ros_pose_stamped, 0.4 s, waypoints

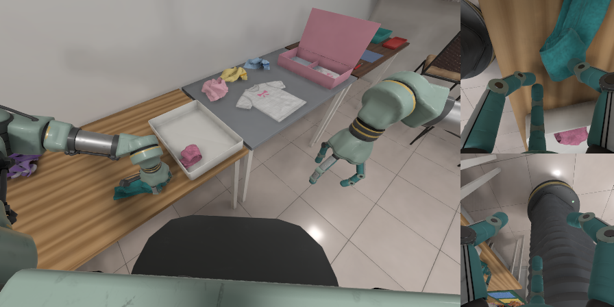R 377 -259 1000, -10 14 -98, -99 -6 10, 89, tips 0 -53 147, 46 26 146, -46 26 147. L 402 287 833, 7 16 -98, 40 90 17, 35, tips 0 54 147, 10 -6 146, -10 -6 146. Base. Head 3 52. Camera 101 3 1426, 62 3 -79, 5 -100 0
right_pose: {position: {x: 0.3769, y: -0.2586, z: 0.9997}, orientation: {x: -0.721, y: 0.687, z: 0.087, w: 0.016}}
right_gripper: {position: 0.0895}
right_thumb: {thumb_x: 0.0000, thumb_y: -0.0528, thumb_z: 0.1468}
right_index: {index_x: 0.0456, index_y: 0.0264, index_z: 0.1464}
right_middle: {middle_x: -0.0457, middle_y: 0.0263, middle_z: 0.1468}
left_pose: {position: {x: 0.4018, y: 0.2870, z: 0.8326}, orientation: {x: 0.204, y: 0.975, z: 0.086, w: 0.017}}
left_gripper: {position: 0.0352}
left_thumb: {thumb_x: 0.0000, thumb_y: 0.0541, thumb_z: 0.1466}
left_index: {index_x: 0.0097, index_y: -0.0055, index_z: 0.1463}
left_middle: {middle_x: -0.0099, middle_y: -0.0056, middle_z: 0.1464}
base: {forward: 0.0000, left: 0.0000, turn_left: 0.000}
head: {pan: 0.049, tilt: 0.900}

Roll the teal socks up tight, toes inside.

right_pose: {position: {x: 0.3769, y: -0.2584, z: 0.9997}, orientation: {x: -0.721, y: 0.687, z: 0.087, w: 0.015}}
right_gripper: {position: 0.0900}
right_thumb: {thumb_x: 0.0000, thumb_y: -0.0531, thumb_z: 0.1468}
right_index: {index_x: 0.0456, index_y: 0.0269, index_z: 0.1462}
right_middle: {middle_x: -0.0458, middle_y: 0.0269, middle_z: 0.1467}
left_pose: {position: {x: 0.4029, y: 0.2871, z: 0.7996}, orientation: {x: 0.204, y: 0.976, z: 0.077, w: 0.018}}
left_gripper: {position: 0.0357}
left_thumb: {thumb_x: 0.0000, thumb_y: 0.0546, thumb_z: 0.1464}
left_index: {index_x: 0.0097, index_y: -0.0060, index_z: 0.1466}
left_middle: {middle_x: -0.0103, middle_y: -0.0057, middle_z: 0.1466}
base: {forward: 0.0001, left: 0.0000, turn_left: 0.000}
